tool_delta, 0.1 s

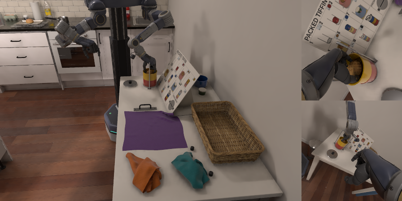R -372 504 1284, 21 98 1, 98 -21 0, 38, tips 15 10 124, 15 84 126, 6 44 74, -10 40 66, -21 39 59. L 0 661 1361, 5 98 17, -95 0 30, 33, tips 15 -12 125, 15 -75 126, 7 -44 73, -10 -41 64, -21 -40 58. Base. Camera 1604, 0 55 83, 100 0 0

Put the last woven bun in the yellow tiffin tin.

R500500500500500500499t500500500i500500500m500500500r500500499l500500500 L499499498500500500496t500497500i501503499m500500500r500500500l500500500 B500500500
